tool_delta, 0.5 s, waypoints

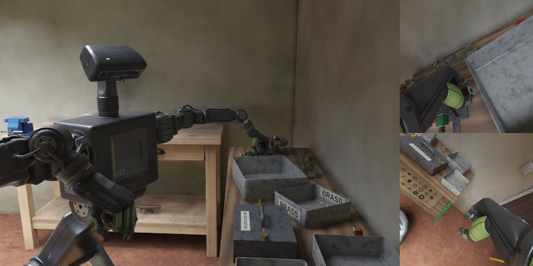R -174 347 645, -1 100 1, 100 1 -2, 13, tips 15 27 124, 15 67 126, 7 43 74, -10 40 66, -21 39 60. L 291 477 1650, 0 99 -13, -100 -1 -6, 10, tips 15 -29 124, 15 -61 125, 7 -45 63, -10 -42 56, -22 -42 51. Base. Camera 562, 0 21 98, 100 2 0

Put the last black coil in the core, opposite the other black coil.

R500500500500500500499t500500500i500500500m500500500r500500500l499500500 L490502499500500500490t502480494i503520492m500500500r500500500l500500500 B500500500
